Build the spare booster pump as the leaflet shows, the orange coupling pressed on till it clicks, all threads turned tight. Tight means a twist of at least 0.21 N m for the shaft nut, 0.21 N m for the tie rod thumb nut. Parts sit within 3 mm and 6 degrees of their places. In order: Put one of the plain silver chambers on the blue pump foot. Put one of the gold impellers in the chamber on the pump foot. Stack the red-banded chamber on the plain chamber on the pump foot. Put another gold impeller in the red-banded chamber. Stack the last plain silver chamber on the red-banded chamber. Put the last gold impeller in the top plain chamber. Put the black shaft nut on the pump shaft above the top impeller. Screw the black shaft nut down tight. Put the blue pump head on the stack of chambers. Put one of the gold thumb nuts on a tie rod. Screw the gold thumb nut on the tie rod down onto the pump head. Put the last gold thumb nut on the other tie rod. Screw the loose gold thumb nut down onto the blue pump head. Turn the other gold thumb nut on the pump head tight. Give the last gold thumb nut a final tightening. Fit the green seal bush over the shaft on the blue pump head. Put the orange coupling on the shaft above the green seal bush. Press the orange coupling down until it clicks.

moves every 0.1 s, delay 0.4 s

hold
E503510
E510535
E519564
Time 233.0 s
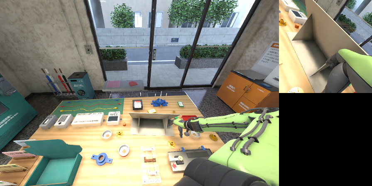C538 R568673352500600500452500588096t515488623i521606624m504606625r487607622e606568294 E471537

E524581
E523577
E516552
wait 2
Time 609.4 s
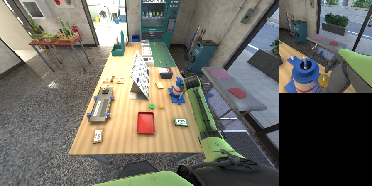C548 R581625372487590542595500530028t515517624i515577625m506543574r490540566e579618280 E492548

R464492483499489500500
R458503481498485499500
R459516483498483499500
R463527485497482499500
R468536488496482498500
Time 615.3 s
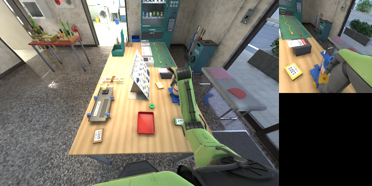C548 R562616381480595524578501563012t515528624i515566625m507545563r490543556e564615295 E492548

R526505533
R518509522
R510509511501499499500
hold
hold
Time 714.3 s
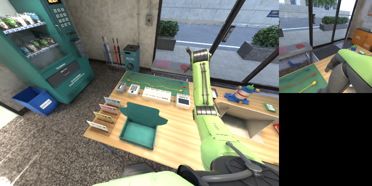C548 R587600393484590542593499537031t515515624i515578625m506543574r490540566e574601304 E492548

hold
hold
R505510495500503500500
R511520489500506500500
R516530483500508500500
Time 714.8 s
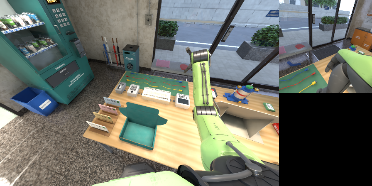C548 R587601393484590541593499537031t515515624i515578625m506543574r490540566e573601303 E492548

R519536479500510500500
R522541477500511500500
R522542477500510500500
R522542476500510500500
R522542476500510500500
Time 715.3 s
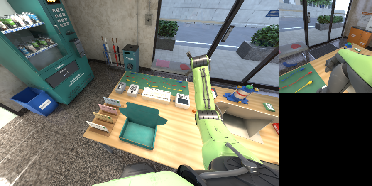C548 R592611388488590542596500528031t515515624i515578625m506543574r490540566e579607294 E492548

R523542477499509500500
R522542477499508500500
R522541477500507500500
R522542477500506500500
R521543480
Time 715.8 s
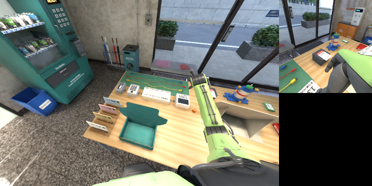C548 R605634375496590544600500509031t515515624i515578625m506543574r490540566e586614279 E492548

R520544485500499500500
R517542491500496500500
R513539496500494500500
R510537501500492500500
R508536504500490500500
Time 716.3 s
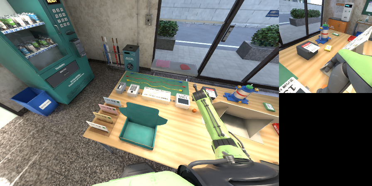C548 R617658364500590544600500499031t515515624i515578625m506543574r490540566e590617267 E492548

R506530505500491500500
R505522504500494500500
R503512502500497500500
hold
hold
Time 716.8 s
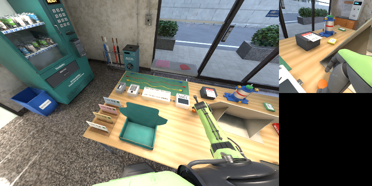C548 R623679363494590543599500514031t515515624i515578625m506543574r490540566e587619268 E492548

R500499499
hold
R501503500500499500500
R502508499500498500500
R501512499500498500500
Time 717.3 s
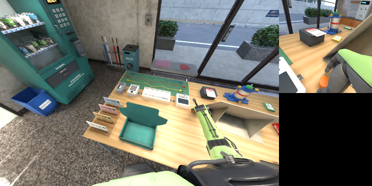C548 R624684364492590543598500518031t515515624i515578625m506543574r490540566e586619270 E492548

R501512499500497500500
R500508499
R500503500500499500500
hold
hold
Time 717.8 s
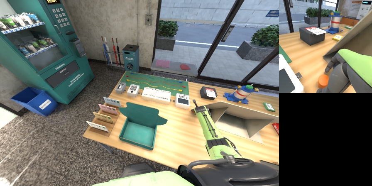C548 R625688364491590543598500520031t515515624i515578625m506543574r490540566e584620271 E492548

hold
Rt500504500i500495500
hold
Rt500504500i500495500
Rt500504500i500495500
Rt500504500i500495500
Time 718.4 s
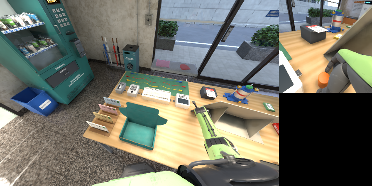C548 R625689364490590543598500522030t515515624i515577625m506543574r490540566e584620271 E492548

Rt500504500i500495500
Rt500504500i500495500
Rt500504500i500495500
Rt500505500i500498500
Rt500505499i501495499
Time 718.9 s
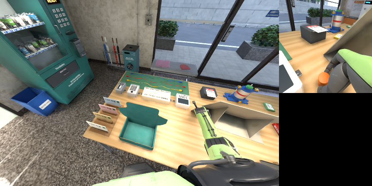C548 R625689363490590543598500522019t515522624i515569625m506543574r490540566e584620271 E492548

Rt501512497i502487496m500500497r500500498
Rt501519494i503479493r500500497
Rt502521494i503479493m500500497
Rt502521494i503479493m500500497r500500497
Rm500500497r500500497
